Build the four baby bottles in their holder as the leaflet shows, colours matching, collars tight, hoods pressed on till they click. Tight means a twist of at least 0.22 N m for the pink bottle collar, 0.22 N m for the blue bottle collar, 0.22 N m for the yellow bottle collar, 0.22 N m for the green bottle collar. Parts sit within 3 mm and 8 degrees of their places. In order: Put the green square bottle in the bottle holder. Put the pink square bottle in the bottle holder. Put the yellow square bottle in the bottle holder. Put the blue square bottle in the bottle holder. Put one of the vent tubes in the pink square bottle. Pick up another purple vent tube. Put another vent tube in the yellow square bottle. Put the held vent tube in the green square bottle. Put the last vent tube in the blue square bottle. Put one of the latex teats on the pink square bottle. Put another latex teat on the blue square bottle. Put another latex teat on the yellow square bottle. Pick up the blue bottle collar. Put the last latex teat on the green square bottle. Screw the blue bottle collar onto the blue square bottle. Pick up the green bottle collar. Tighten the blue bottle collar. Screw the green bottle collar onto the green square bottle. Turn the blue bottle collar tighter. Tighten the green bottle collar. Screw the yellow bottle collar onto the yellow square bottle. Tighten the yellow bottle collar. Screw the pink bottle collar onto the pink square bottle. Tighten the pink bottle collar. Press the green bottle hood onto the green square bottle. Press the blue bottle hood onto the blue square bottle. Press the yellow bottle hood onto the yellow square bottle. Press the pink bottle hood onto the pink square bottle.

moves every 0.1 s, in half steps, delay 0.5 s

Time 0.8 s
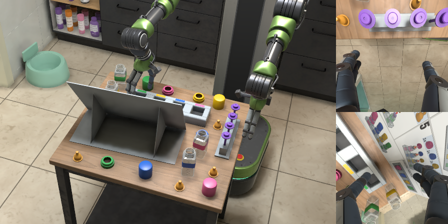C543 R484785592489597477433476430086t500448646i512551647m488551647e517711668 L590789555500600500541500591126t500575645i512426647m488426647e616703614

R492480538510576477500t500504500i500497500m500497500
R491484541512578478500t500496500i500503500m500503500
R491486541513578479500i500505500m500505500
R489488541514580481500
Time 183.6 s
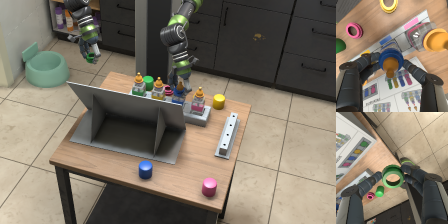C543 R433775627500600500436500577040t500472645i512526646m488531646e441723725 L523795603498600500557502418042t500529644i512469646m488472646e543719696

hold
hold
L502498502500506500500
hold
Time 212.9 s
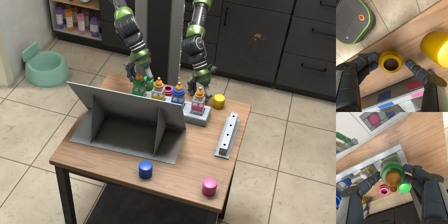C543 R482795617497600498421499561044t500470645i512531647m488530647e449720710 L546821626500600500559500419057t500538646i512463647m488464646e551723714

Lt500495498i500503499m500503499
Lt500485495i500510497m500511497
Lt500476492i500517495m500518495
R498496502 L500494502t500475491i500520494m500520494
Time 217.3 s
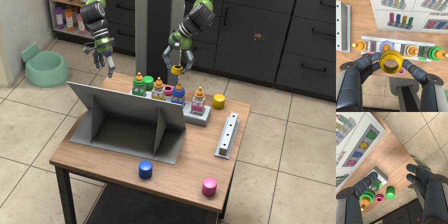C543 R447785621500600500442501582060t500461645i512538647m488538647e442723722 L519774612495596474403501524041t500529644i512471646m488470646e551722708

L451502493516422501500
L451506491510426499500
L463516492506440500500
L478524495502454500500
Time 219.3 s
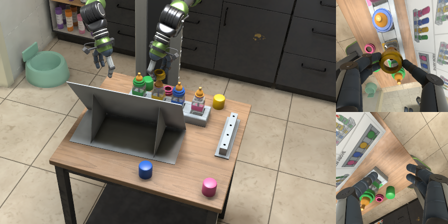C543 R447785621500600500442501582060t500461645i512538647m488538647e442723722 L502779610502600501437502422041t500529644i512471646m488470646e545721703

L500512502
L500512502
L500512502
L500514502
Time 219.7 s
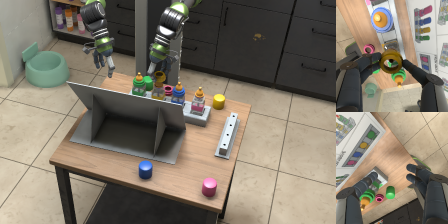C543 R447785621500600500442501582060t500461645i512538647m488538647e442723722 L502782610502600502437502422041t500529644i512471646m488470646e545721703

L502514502
L502512502
L502512502
L500512502
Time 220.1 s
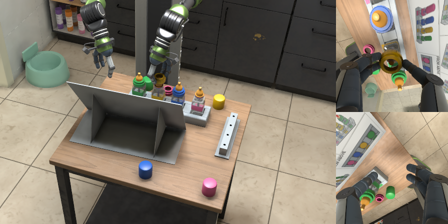C543 R447785621500600500442501582060t500461645i512538647m488538647e442723722 L502784610502600502437503422041t500529644i512471646m488470646e544721702

L500514502t500479494m500521493
L500512502
L500512502
L500512502
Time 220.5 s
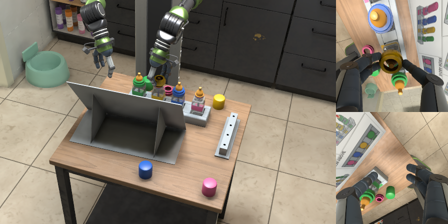C543 R447785621500600500442501582060t500461645i512538647m488538647e442723722 L502787610502600502437503422041t500529644i512471646m488470646e544721702

L500514502
L500514502
L500514502
L500510502
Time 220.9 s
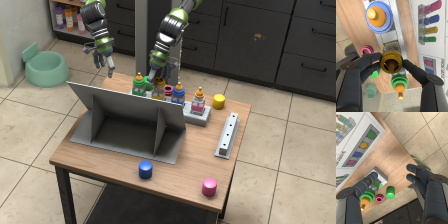C543 R447785621500600500442501582060t500461645i512538647m488538647e442723722 L502790610502600503437503422041t500529645i512471646m488471646e544720702

hold
hold
hold
L502502502500522500500
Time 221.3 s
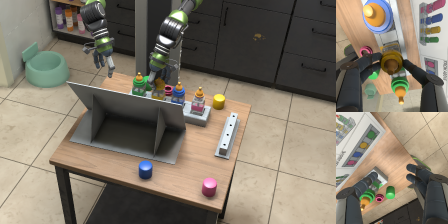C543 R447785621500600500442501582060t500461645i512538647m488538647e442723722 L502792610502600503437503422041t500530645i512472646m488471646e544720701

L502504504500548500500
L502504504500584500500
L502504506500612500500
L502504504500632500500
L502504504500642500500
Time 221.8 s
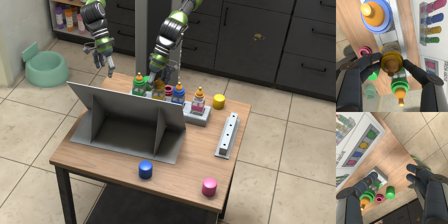C543 R447785621500600500442501582060t500461645i512538647m488538647e442723722 L502793610502600502437503422041t500529645i512472646m488471646e544720701

L504504504502644500500
L504504504502646500500
L504504502504646500500
L504504502504646500500
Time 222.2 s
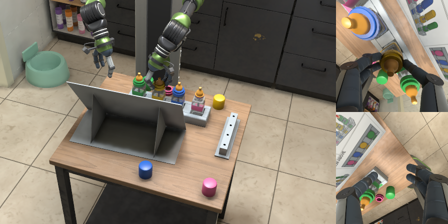C543 R447785621500600500442501582060t500461645i512538647m488538647e442723722 L502793610503600501411503454041t500530645i512472646m488471646e544719698

L506504502502644498500
L506502502502644498500
L504502502502646498500t500477494i500518495m500519495
L504502502500646498500
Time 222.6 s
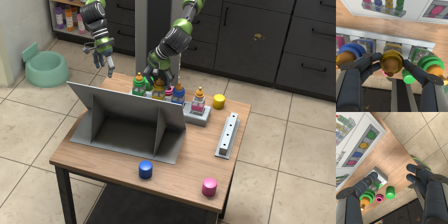C543 R447785621500600499442501582060t500461645i512538647m488538647e442723722 L502793610503600498407504535041t500530645i512472646m488471646e541715685

L504504502500646498500
L504504502500646496500
L504504500500646496500
L502504500498644498500
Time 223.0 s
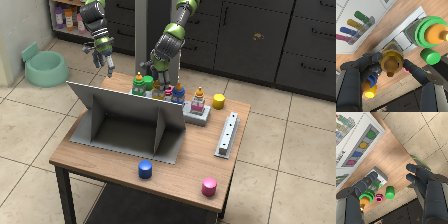C543 R447785621500600499442501582060t500461645i512538647m488538647e442723722 L503793610500600497466503594041t500530645i512472646m488472645e535706672

L502504500498644498500
L502504500498646498500
L502504500498646498500
L502504502498646498500
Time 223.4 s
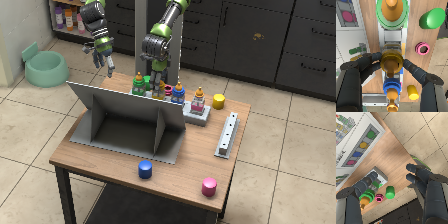C543 R447785621500600500442501582060t500461645i512538647m488538647e442723722 L503793610498600498550503587041t500530645i512472646m488472646e528702668

L500504502498646500500
L500504504498646500500
L500504504498646500500
L502504504498644500500
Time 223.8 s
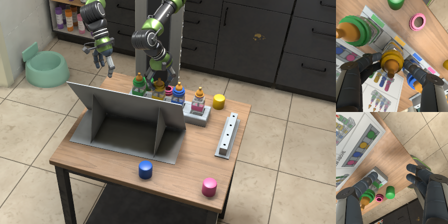C543 R447785621500600500442501582060t500461645i512538647m488538647e442723722 L503793609497600500598503519041t500530645i512472646m488472646e527707677

L502504504496636500500
L502504502496628502500
L500502502496602502500
L500502500498564502500
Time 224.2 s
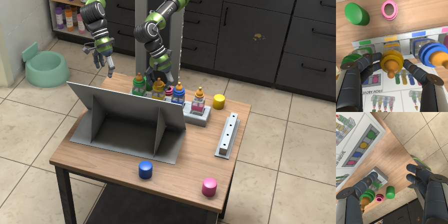C543 R447785621500600500442501582060t500461645i512538647m488538647e442723722 L502793609498600503578504438041t500530645i512472646m488472646e533715691

hold
hold
hold
hold
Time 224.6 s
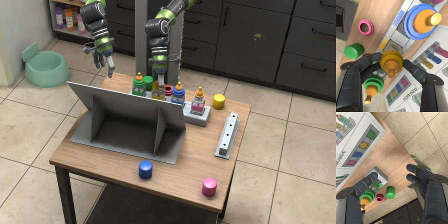C543 R447785621500600500442501582060t500461645i512538647m488538647e442723722 L502794610500600503508503400041t500530645i512472646m488472646e541720700

L500498502
hold
hold
hold
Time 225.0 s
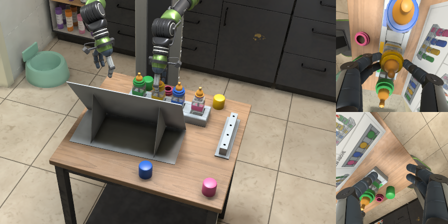C543 R447785621500600500442501582060t500461645i512538647m488538647e442723722 L502794609501600502480502402041t500530645i512472646m488472646e542720702

L502502504t500484496i500512497m500513497
L502504504500498500500t500496499i500503499m500503499
L502504504500496500500t500501500i500499500m500499500
L502504502500496500500t500503500i500498500m500498500
L502504502500494500500t500504500i500497500m500497500
L502502502500488500500t500505500i500495500m500495500
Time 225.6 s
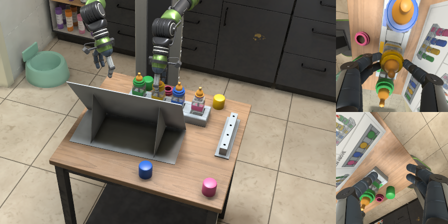C543 R447785621500600500442501582060t500461645i512538647m488538647e442723722 L502793609500600503480503402041t500530645i512472646m488472646e542720702

L502500502500466500500t500505500i500494500m500495500
L502498502500440500500i500496501m500496501
L502498502500406500500
L504498502500380500500
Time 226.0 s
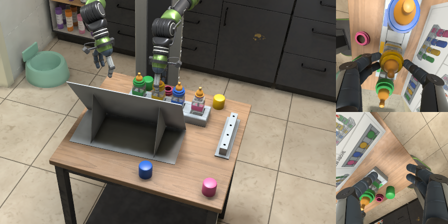C543 R447785621500600500442501582060t500461645i512538647m488538647e442723722 L502794610500600502482502402046t500532645i512470646m488469646e543720702

L504498500500364498500
L502498500498358498500
L502496500498358498500
L502498502500358498500
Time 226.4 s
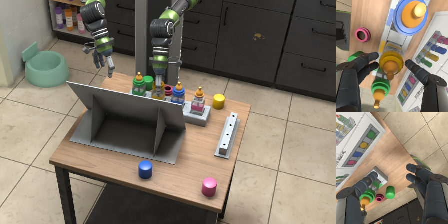C543 R447785621500600500442501582060t500461645i512538647m488538647e442723722 L503794610500600503499503400056t500537645i512464646m488464646e542720701

L502496504502356498500
L502496504502356500500
L502496504502356500500
L502498504502358500500
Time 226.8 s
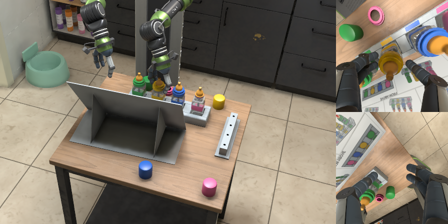C543 R447785621500600500442501582060t500461645i512538647m488538647e442723722 L503794610497600502568504426057t500538645i512464647m488463647e536717694

L500498506504358500500
L500496506504358502500
L500496506502356502500
L500496506502356502500
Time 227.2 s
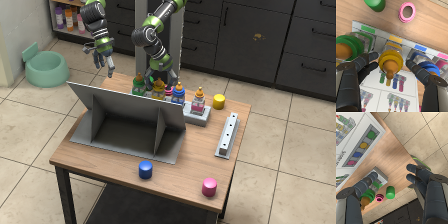C543 R447785621500600500442501582060t500461645i512538647m488538647e442723722 L503794610497600499600503503057t500538645i512464647m488463647e528710681

L500498504502356502500
L500498502502358504500
L498498502500358504500
L498498502500356504500
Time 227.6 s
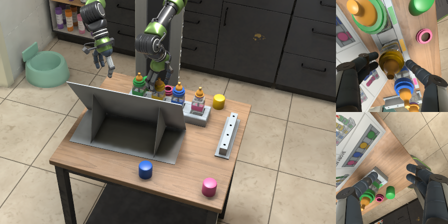C543 R447785621500600500442501582060t500461645i512538647m488538647e442723722 L503794610499600497564503577057t500538645i512464647m488463647e527702670

L498498502500356504500
L498498502498356504500
L498498502498356502500
L498498502498356502500
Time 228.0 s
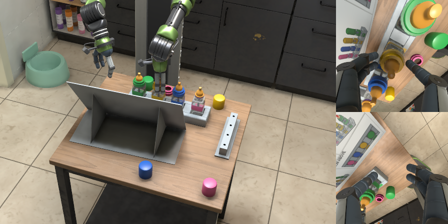C543 R447785621500600500442501582060t500461645i512538647m488538647e442723722 L503794610502600497483503599057t500538645i512464647m488463647e533704669

L500498500498356502500
L500498500496358502500
L500498498496366502500
L498496498494374502500
